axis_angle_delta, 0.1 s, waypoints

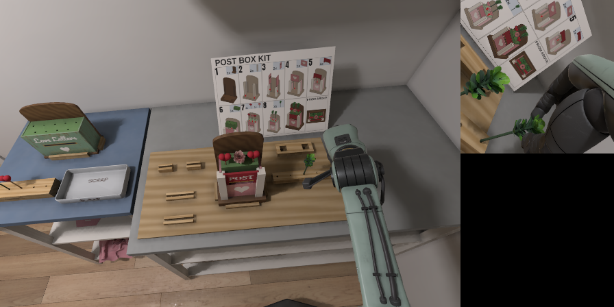R 574 -249 933, 8 -49 -87, 95 -23 22, 9, tips 19 36 148, 21 76 150, 8 53 83, -13 49 74. Base. Camera 283 143 1506, 56 -12 -82, -28 -96 -5

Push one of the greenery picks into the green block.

position: 0.0 0.0 0.1; rotation: 0.85 -0.23 -0.47 0.7; gripper: 0.0; thumb: 0.1 0.7 -0.2; index: 0.1 -0.8 -0.2; middle: 0.0 0.0 -0.4; ring: 0.0 0.1 -0.3
base: 0.0 0.0 0.0
